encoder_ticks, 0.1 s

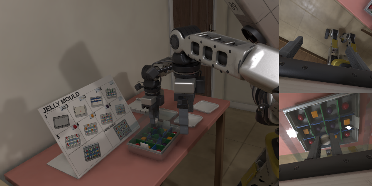R joints 89 19 -89 86 -90 91 83, 467 -41 122, -1 0 -100, -28 -96 0, 23. L joints -4 120 35 123 -49 95 -134, 288 282 315, 0 0 -100, 0 -100 0, 110. Torso joints 402. Base. Camera 211 890 647, 29 -88 -38, -96 -28 -8
3062,2260,1038,3025,1019,3086,2995,23,2001,3408,2441,3452,1486,3130,519,110,402,0,0,2048

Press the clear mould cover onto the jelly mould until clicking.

3041,2275,1035,3025,1013,3063,2981,0,2001,3408,2441,3452,1486,3130,519,110,402,0,0,2048
